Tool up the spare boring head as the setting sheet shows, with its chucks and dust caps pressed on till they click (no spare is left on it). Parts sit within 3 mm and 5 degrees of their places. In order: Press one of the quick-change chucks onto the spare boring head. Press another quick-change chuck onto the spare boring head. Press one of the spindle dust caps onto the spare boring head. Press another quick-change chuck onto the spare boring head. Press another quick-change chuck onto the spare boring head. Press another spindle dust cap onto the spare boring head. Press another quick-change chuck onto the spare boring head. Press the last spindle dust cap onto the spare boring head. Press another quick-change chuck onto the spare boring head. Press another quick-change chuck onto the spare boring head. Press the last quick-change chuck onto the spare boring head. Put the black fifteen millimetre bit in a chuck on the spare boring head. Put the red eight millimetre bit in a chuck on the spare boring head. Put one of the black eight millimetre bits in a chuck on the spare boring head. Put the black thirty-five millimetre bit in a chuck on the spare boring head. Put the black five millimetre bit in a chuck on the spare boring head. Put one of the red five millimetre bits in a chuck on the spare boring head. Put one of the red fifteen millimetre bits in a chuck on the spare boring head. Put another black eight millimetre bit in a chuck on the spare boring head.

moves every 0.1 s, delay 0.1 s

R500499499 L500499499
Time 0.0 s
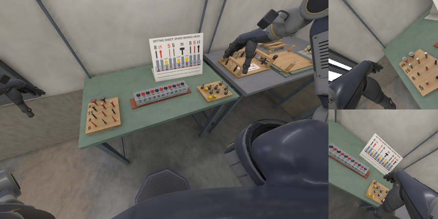C554 R572562354501600500471500596096t515488623i521606624m504606625r487607622l472604602e617561283 L370585320500600500529500404096t515512623i521394624m504394625r487393622l472396602e382592246 E483554

B501496500
B505486501
B510472502
B515460502
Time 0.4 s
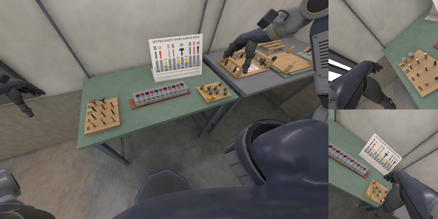C554 R572561354501600500471500596096t515488623i521606624m504606625r487607622l472604602e617561283 L370585320501600500529500404096t515512623i521394624m504394625r487393622l472396602e382592246 E483554

B518451502
B519446502
B519446502
B518451502
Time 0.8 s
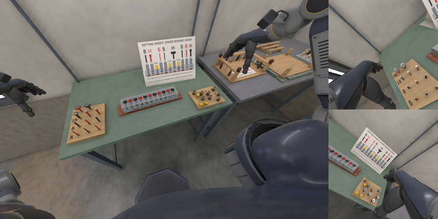C554 R572562354501600500471501596096t515488623i521606624m504606625r487607622l472604602e613561280 L370585320500600499529500404096t515512623i521394624m504394625r487393622l472396602e378592244 E483554

B515459502
R496498496 B511469502
B507482501
hold
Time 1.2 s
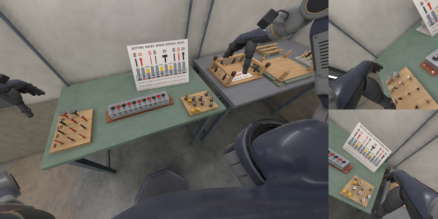C555 R571562353500600500471500596096t515488623i521606624m504606625r487607622l472604602e614561281 L369585319500600499529500404096t515512623i521394624m504394625r487393622l472396602e379592244 E483554

hold
hold
hold
hold
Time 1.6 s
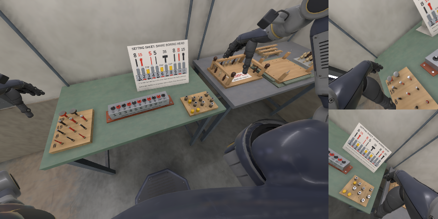C554 R572562354501600500471500596096t515488623i521606624m504606625r487607622l472604602e618561283 L370585320500600500529500404096t515512623i521394624m504394625r487393622l472396602e382592246 E483554

hold
hold
hold
L499500497
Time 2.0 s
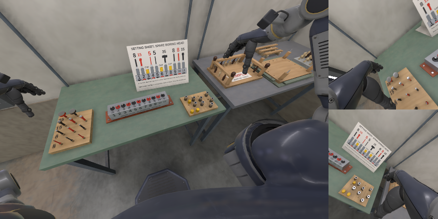C554 R572562354501600500471500596096t515488623i521606624m504606625r487607622l472604602e616561282 L370585320500600500529500404096t515512623i521394624m504394625r487393622l472396602e381592245 E483554

hold
L500499499 E505497
E524488
E549476
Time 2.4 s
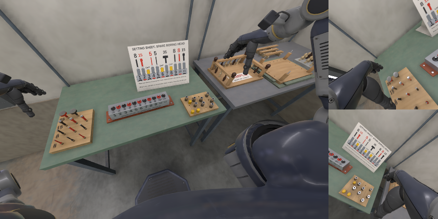C554 R573562353501600500472500596096t515488623i521606624m504606625r487607622l472604602e617562281 L371585321500600500528500404096t515512623i521394624m504394625r487393622l472396602e382592247 E484554

E565468
L500500499 E559471
E537481
hold
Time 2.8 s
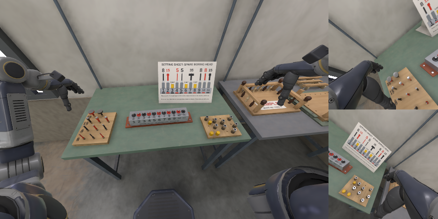C547 R601565329501600500496500600096t515488623i521606624m504606625r487607622l472604602e626564249 L397587348500600500504500400096t515512623i521394624m504394625r487393622l472396602e389595274 E498547

hold
hold
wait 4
Ri501500500r500495501
Rm501500500r500472499l501485506
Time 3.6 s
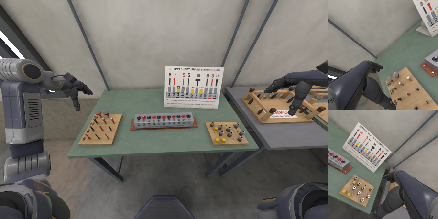C546 R604565325501600500500500600096t515488623i521606624m504606625r487607622l472604602e626564244 L401588352500600500500500400096t515512623i521394624m504394625r487393622l472396602e391595277 E500546

Ri502500500m502500500r501440477l505454502
Rr502443452l507438477
Rr505469448l506455454
Rr502494470l504484459
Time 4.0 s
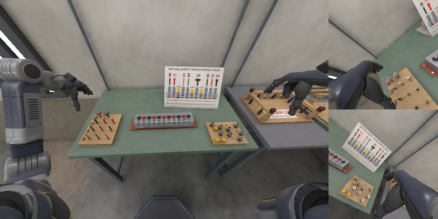C546 R604565325501600500500500600096t515488623i523605624m506606625r489546598l474555602e626564244 L401588352500600500500500400096t515512623i521394624m504394625r487393622l472396602e391595277 E500546

Rr500499493l500499480
Rr500500498l501500497
R499503500t500506501i500490501m500493500r500500498l501500497 L499499496
R497510504500499500500t500512501i500485501m500488500 L497500488
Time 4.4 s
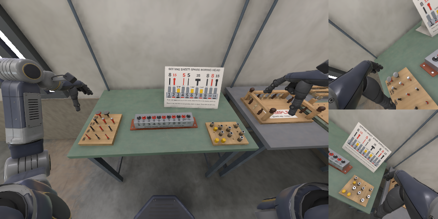C546 R604565325501600500500500600096t515488623i523606624m506606625r490540569l478538562e626564244 L401588352500600500500500400096t515512623i521394624m504394625r487393622l472396602e391595277 E500546

R494519508t500512501i501487500m500488500 L494501479e495505486
R491529512500498500500t500513500i501489500m500488500 L491501470e488503474
R490537515501497500500t500512500i500488500m500488500 L489501462e482500463
R488542517501497500500t500513500i500488500m500488500 L488501457e481497456
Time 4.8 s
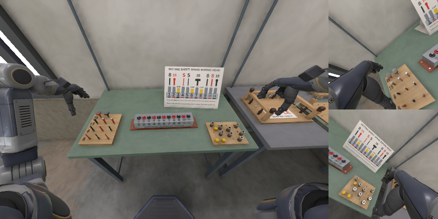C546 R602574329501600499498501600073t515502624i524589625m506592625r490540567l479539559e626570246 L399588343500600500500500400096t515512623i521394624m504394625r487393622l472396602e388597270 E500546

R487544519500497500500t500512500i500488500m501488500 L488501455e482495449
R487544520500497500500t500511500i500495500m501489500 L488501454e486493446
R488545520501497500500t500503500i500496500m500495500 L488502456e494499453
R488545519501497500500t500502500m500496500 L490501461e501505466
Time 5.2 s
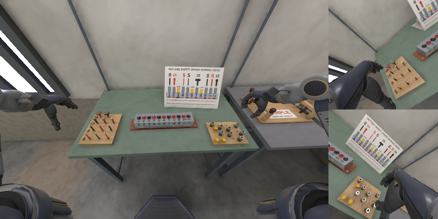C546 R597593338500600499493501600043t515517624i524574625m507576625r490540567l479539559e623581249 L394589324500600500500500400096t515512623i521394624m504394625r487393622l472396602e381595248 E500546

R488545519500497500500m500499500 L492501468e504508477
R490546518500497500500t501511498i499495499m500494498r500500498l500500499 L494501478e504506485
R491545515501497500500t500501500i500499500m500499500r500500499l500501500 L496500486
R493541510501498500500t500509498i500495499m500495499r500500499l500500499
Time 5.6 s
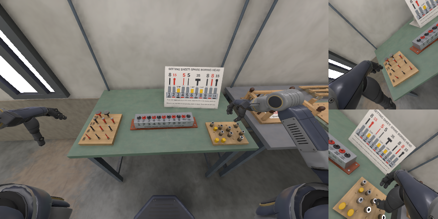C546 R592614347500600499488501599035t515521624i524572625m506572625r490540566l479539559e619591253 L390590310500600500500500400096t515512623i521394624m504394625r487393622l472396602e382598237 E500546

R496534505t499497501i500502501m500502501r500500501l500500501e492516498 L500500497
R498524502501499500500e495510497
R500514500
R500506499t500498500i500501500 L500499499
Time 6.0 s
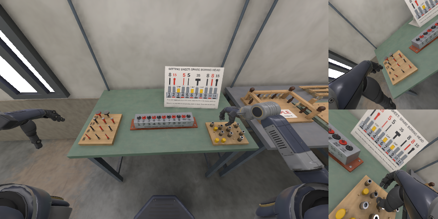C546 R589629350500600500485500599033t515523624i523571626m506571625r490540566l479539559e615599252 L390590309500600500500500400096t515512623i521394624m504394625r487393622l472396602e382598235 E500546

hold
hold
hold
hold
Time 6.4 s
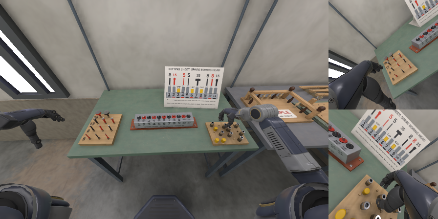C546 R589631351500600500485500599036t515521624i523572626m506572625r490540566l479539560e615600252 L390590309500600500500500400096t515512623i521394624m504394625r487393622l472396602e382598235 E500546

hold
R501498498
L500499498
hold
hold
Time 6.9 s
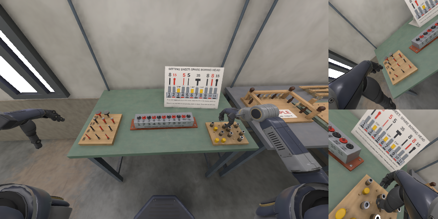C546 R590631350500600500485500599036t515521624i523572626m506572625r490540566l479539560e615599252 L390589309500600500500500400096t515512623i521394624m504394625r487393622l472396602e382598235 E500546

hold
R501500500500503500500
R503500500500507500500
R503499500500510500500
R505499501500512500500
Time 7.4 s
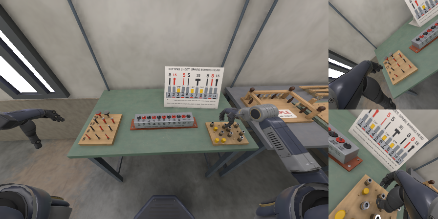C546 R590631351500600500490500600036t515521624i523572626m506572625r490540566l479539560e614600252 L390589308500600500500500400096t515512623i521394624m504394625r487393622l472396602e382598235 E500546

R506500502500514500500
R506500502500516500500
R506500502500516500500
R507500501500516500500e499499506
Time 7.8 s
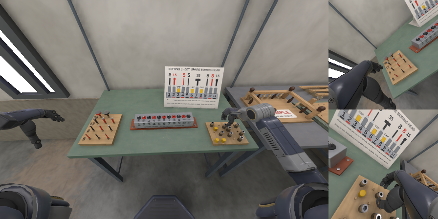C546 R593631352500600500512500599036t515521624i523572626m506572625r490540566l479539560e613601253 L390589308500600500500500400096t515512623i521394624m504394625r487393622l472396602e382598235 E500546

R507499501500516500500
R506499501500516500500
R505500501500513499500
R505500502500509499500
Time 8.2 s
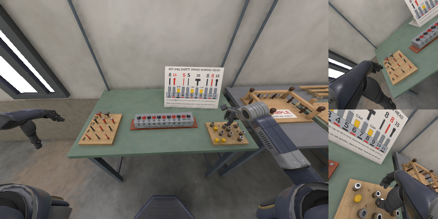C546 R595631353499600500536500593036t515521624i523572626m506572625r490540566l479539560e612602256 L390590308500600500500500400096t515512623i521394624m504394625r487393622l472396602e382598235 E500546

R504500501500505500500
R503500500
hold
hold
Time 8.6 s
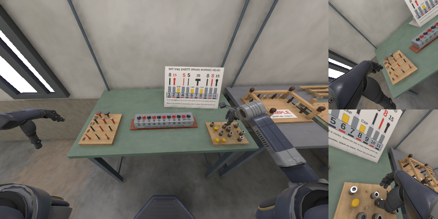C546 R597631353500600500544500590036t515521624i523572626m506572625r490540566l479539560e612602258 L390590308500600500500500400096t515512623i521394624m504394625r487393622l472396602e382598235 E500546

R500499499
hold
R500501499t500504500i500495500m500496500
R500510498t500505500i500494500m500495500
R501519498i500494500m500495500
R501520498t500504500i500494500m500495500
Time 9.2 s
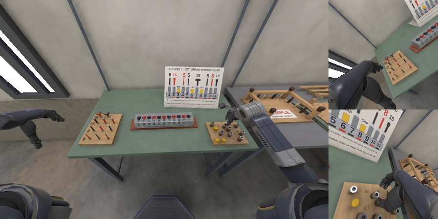C546 R597633353500600500544500590029t515524624i523568626m506569625r490540566l479539560e611603257 L390590308500600500500500400096t515512623i521394624m504394625r487393622l472396602e382598235 E500546

R500516498t500504500i500494500m500495500e498504496
R500510499t500504500i500494500m500495500e499501498
R501506499t500504500i500494500m500495500
Rt500504500i500494500m500495500
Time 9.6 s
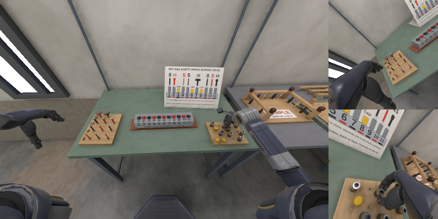C546 R597640353500600500544500590018t515529624i523561626m506563625r490540566l479539560e610606255 L390590308500600500500500400096t515512623i521394624m504394625r487393622l472396602e382598235 E500546

Rt500499500i500498499m500495500
Ri500499499m500495500
Rm500495500
Rm500494500 L501499499
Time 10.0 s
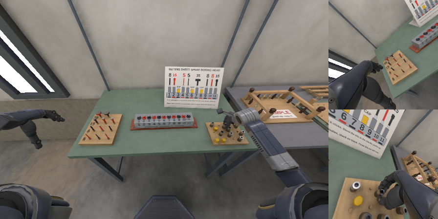C546 R598641353500600501544500590014t515529624i524559626m506557626r490540566l479539560e609606255 L390590308500600500500500400096t515512623i521394624m504394625r487393622l472396602e382598235 E500546

Rt501505499i499497499m500498499r500500499
Rt501510498i499495499m500498498r500501498l500500498
Ri499496499r500500497
Ri499496499m499497498r500500497l501500497
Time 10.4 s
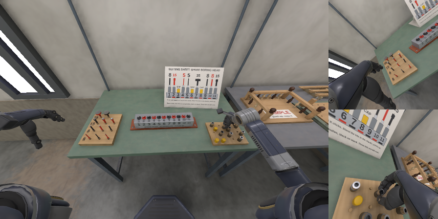C546 R597641353500600500544500590011t515529624i524558625m507554625r490540565l479539559e609606255 L390590308500600500500500400096t515512623i521394624m504394625r487393622l472396602e382598235 E500546

Ri499495498r500500497
R500499500t501509498i499494498r500500497l501501498
R500493499t501511497m500496498r500500497l500500498
R500484499
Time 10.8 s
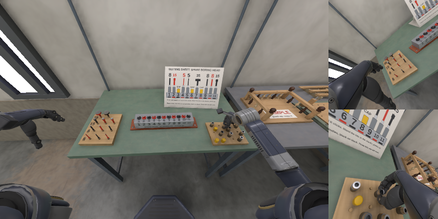C546 R597641353500600500544500590010t515530624i524558626m506554625r490540562l479539556e609606255 L390590309500600500500500400096t515512623i521394624m504394625r487393622l472396602e382598235 E500546

R501473499i499493498r500500497l500500498
R499464499
R492457500l501501498e510479516
R483456501499499500500t501511497i498492497r499501498l500501498e509476521
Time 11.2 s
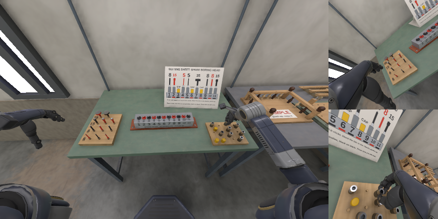C546 R597630353500600500544500590009t515532624i524558626m506554625r491540559l479540554e612602258 L390590308500600500500500400096t515512623i521394624m504394625r487393622l472396602e382598235 E500546

R470466501499497500500t501512497i498491497m500495498e502483524
R458479502500495500500t501514496i498490496l500501499e496490525
R452491502500494500500r500502499l500501499e492495526
R450497502500494500500e488497527
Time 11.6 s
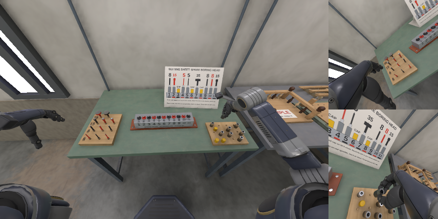C546 R584615354500600500540500592008t515532624i524558626m506554625r490541557l478541552e613594268 L390590308500600500500500400096t515512623i521394624m504394625r487393622l472396602e382598235 E500546

R449499502500494500500e486498527
R450500502500494500500e484497528
R450500502500494501500e481497529
R450499502500494501500e478497529
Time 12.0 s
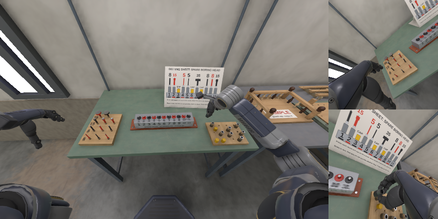C546 R562615355501600500532500595008t514532624i525557625m506554625r490543556l478542551e607593280 L390590308500600500500500400096t515512623i521394624m504394625r487393622l472396602e382598235 E500546

R450499502500493500500e476496529
R450499502500493500500e474495528
R450499502500494500500e472494527
R450500502500494500500e470494526
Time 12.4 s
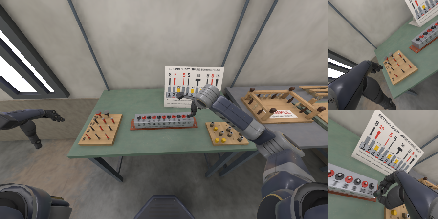C546 R539614357500600500522500598008t514532624i525557625m506554625r490543556l478542551e597591293 L390589308500600500500500400096t515512623i521394624m504394625r487393622l472396602e382598235 E500546

R451500502500494501500e468494524
R451499502500494501500t503509498i498493498m500497499e467494521
R450499502501494500500e465493520
R450499502501494500500e464493518
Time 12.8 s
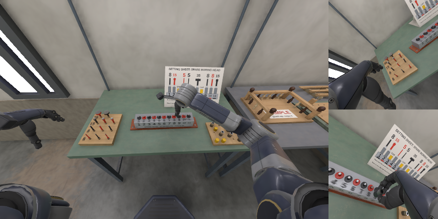C546 R516615358500600499513501599008t514532624i524557626m507554625r490543556l478542551e583588304 L390590308500600500500500400096t515512623i521394624m504394625r487393622l472396602e382598235 E500546

R451499502500494501500i498492497e463493515
R451499502500494501500t501511497i498491496e462492512
R451499502501494500500t501512496i498490496m499496498e461491510
R451499502501494500500t502514496e460491508
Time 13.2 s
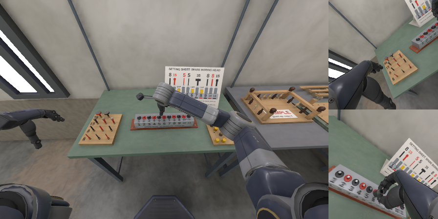C546 R494615360500600499504501600009t515532624i524558626m507553625r490543556l478542551e566585311 L390590308500600500500500400096t515512623i521394624m504394625r487393622l472396602e383598235 E500546

R451500502500495501500e458492505
R452500502500496501500i497490496e457491502
R458500501e460490500
R467501501
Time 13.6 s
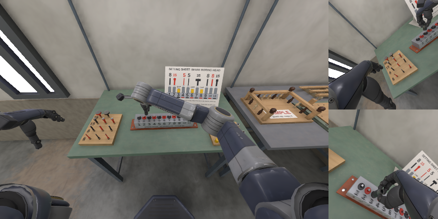C546 R471615361500600499496501600007t515532624i524558626m506552625r490543556l478542551e547580313 L390590308500600500500500400096t515512623i521394624m504394625r487393622l472396602e383598235 E500546

R478503500
R488504500
hold
R500500499
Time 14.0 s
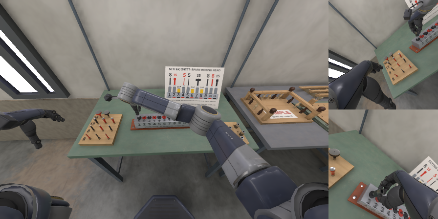C546 R460616362500600499495501600007t515532624i524558626m506552625r490543556l478542551e536578312 L390590308500600500500500400096t515512623i521394624m504394625r487393622l472396602e383598235 E500546

hold
R501499498501500500500
hold
Rt501513496i498488496m500498499
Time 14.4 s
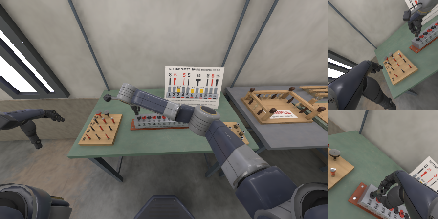C546 R459617362500600500495500600007t515532624i524558626m506552625r490543556l478542551e536579312 L390590308500600500500500400096t515512623i521394624m504394625r487393622l472396602e383598235 E500546

hold
hold
R502499499
hold
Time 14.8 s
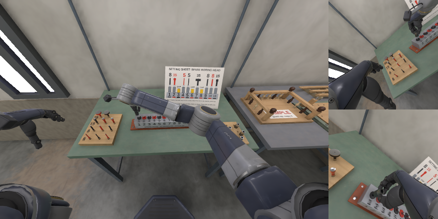C546 R459617362500600500495500600007t514533624i524558626m506552625r490543556l478542551e536579312 L390590308500600500500500400096t515512623i521394624m504394625r487393622l472396602e383598235 E500546

R502499499
hold
hold
hold
R503506501
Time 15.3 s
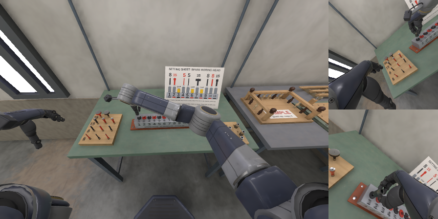C546 R460617362500600500495500600007t514533624i524558626m506552625r490543556l478542551e536579312 L390590308500600500500500400096t515512623i521394624m504394625r487393622l472396602e383598235 E500546

R504512503
R503512502
R502510500
R502508499
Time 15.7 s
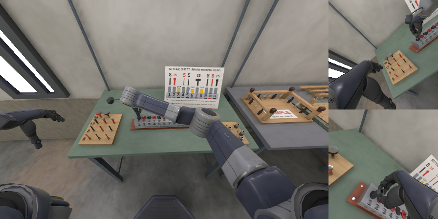C546 R461621363500600500495500600007t514533624i524558626m506552625r490543556l478542551e537581312 L390590308500600500500500400096t515512623i521394624m504394625r487393622l472396602e383598235 E500546

R501507499i497488495m500499499
R501509499
R501510498
R501510498
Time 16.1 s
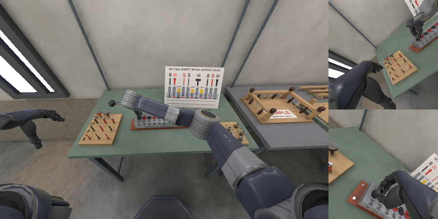C546 R461626363500600500495500600007t514533624i524558626m506553625r490543556l478542551e537583311 L390590308500600500500500400096t515512623i521394624m504394625r487393622l472396602e383598235 E500546

R501511499
R501511498
hold
hold
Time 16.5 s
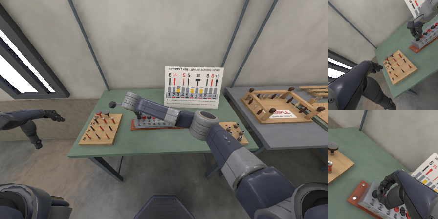C546 R460627364500600501495499600007t514532624i524557625m506552624r490543556l478542551e537584312 L390590309500600500500500400096t515512623i521394624m504394625r487393622l472396602e382598236 E500546

R501505499t501507498i499495498e499498501
R501499499t500501500i500501500m500501500
R502493499t500499500i500502500m500502500
R504486499t500498500i500503500m500503500
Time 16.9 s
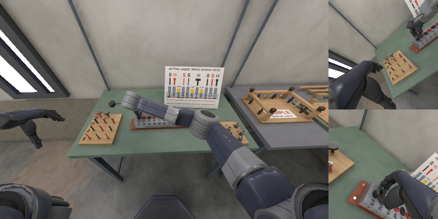C546 R460626363500600500495500600010t514530624i524558625m506553624r490543556l478542551e537583311 L390589309500600500500500400096t515512623i521394624m504394625r487393622l472396602e383598235 E500546

R513477498t500497500i500503500m500504500
R524475497t501493500i500508500m500512501r500499502l500499501
R538483497t501491500i500512500m500516501r500497503l501497503e533499504
R549493496t501494500r500498506l501498505e544505501
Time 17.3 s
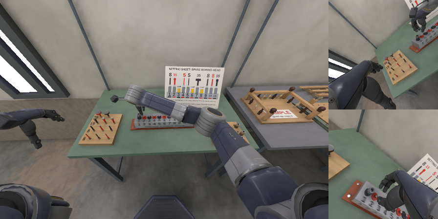C546 R468617363500600501495499600023t514525624i524564625m506562624r490542557l478541552e542581313 L390589308500600500500500400096t515512623i521394624m504394625r487393622l472396602e383598235 E500546

R554500496499502500500m501507500r500499504e546510497
R554501496499505500500r500500503l500500502e543511493
R553501496500506500500m500501500r500500502l500500502e541510490
R553501495500506500500r500500502e540509488
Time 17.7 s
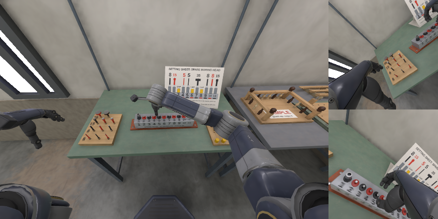C546 R491617361500600501500499600036t515521624i524572625m506572625r490540562l479539556e562585311 L390590308500600500500500400096t515512623i521394624m504394625r487393622l472396602e382598235 E500546

R554501495499507500500r500500502l500500502e538509485
R554501496499507499500r500500502e536508483
R554501497500506499500r500500502l500500502e535507481
R554502496500506500500e535507478
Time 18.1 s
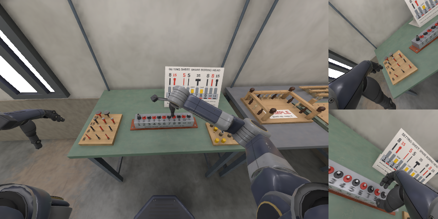C546 R515618360500600500510500599036t515521624i524572625m506572625r490540565l478539558e580589304 L390590308500600500500500400096t515512623i521394624m504394625r487393622l472396602e382598235 E500546

R554501496500507500500e533506476
R554501496499507500500e530506475
R553501496499507500500e527505474
R553500496500507500500e525505472
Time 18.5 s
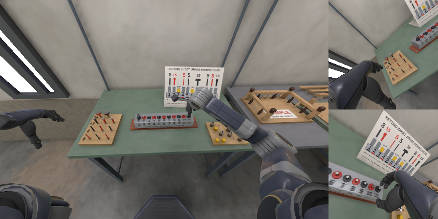C546 R539619359500600500521500598036t515521624i524572625m506572625r490540566l478539560e595592293 L390589308500600500500500400096t515512623i521394624m504394625r487393622l472396602e382598235 E500546

R553501496500506499500e523504472
R554502497500506499500e521504472
R553503496500507500500e519504471
R551505496500506500500e515504472
